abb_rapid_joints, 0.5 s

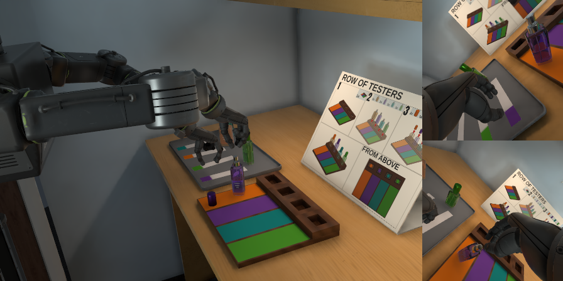R joints 90 8 -103 88 52 -67 80, 549 86 164, 0 0 -100, 98 22 0, 5, tips 13 31 105, 20 48 105, 5 48 105, -8 34 56, -18 33 50. L joints 68 58 -98 116 28 -64 85, 495 224 62, 0 0 -100, -99 -12 0, 29, tips 13 -18 105, 20 -60 105, 5 -60 106, -8 -34 56, -18 -33 50. Torso joints 752. Base. Camera 344 -901 604, 13 91 -39, 97 -19 -12
T_ROB_R: MoveAbsJ [89.8,8.0,-102.5,88.5,52.5,-66.6,79.8], vmax, fine, tool0;
T_ROB_R: g_MoveTo 4.7;
T_ROB_R: Set_thumb [12.7,30.6,104.6];
T_ROB_R: Set_index [19.7,47.7,105.0];
T_ROB_R: Set_middle [5.2,47.9,104.9];
T_ROB_R: Set_ring [-8.2,33.6,55.7];
T_ROB_R: Set_little [-18.2,32.7,49.7];
T_ROB_L: MoveAbsJ [68.5,57.7,-97.7,116.0,28.3,-64.0,84.8], vmax, fine, tool0;
T_ROB_L: g_MoveTo 28.9;
T_ROB_L: Set_thumb [12.6,-18.4,104.6];
T_ROB_L: Set_index [19.8,-60.0,105.3];
T_ROB_L: Set_middle [5.0,-59.9,105.6];
T_ROB_L: Set_ring [-8.2,-33.7,55.9];
T_ROB_L: Set_little [-17.9,-32.9,50.4];
Set_torso [751.7];
Set_base [0.0,0.0,0.0];

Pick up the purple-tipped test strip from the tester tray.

T_ROB_R: g_MoveTo 4.5;
T_ROB_R: Set_thumb [12.8,30.5,104.6];
T_ROB_R: Set_index [19.6,47.8,105.0];
T_ROB_R: Set_middle [5.2,47.8,104.5];
T_ROB_R: Set_ring [-9.0,33.7,55.3];
T_ROB_R: Set_little [-18.1,32.7,49.7];
T_ROB_L: MoveAbsJ [65.6,56.3,-98.3,113.2,25.0,-62.0,86.4], vmax, fine, tool0;
T_ROB_L: g_MoveTo 29.3;
T_ROB_L: Set_thumb [12.2,-18.0,103.9];
T_ROB_L: Set_index [19.7,-60.0,105.2];
T_ROB_L: Set_middle [5.0,-60.0,105.6];
T_ROB_L: Set_ring [-8.3,-33.7,55.2];
T_ROB_L: Set_little [-17.8,-32.9,50.5];
Set_base [0.1,0.0,0.0];
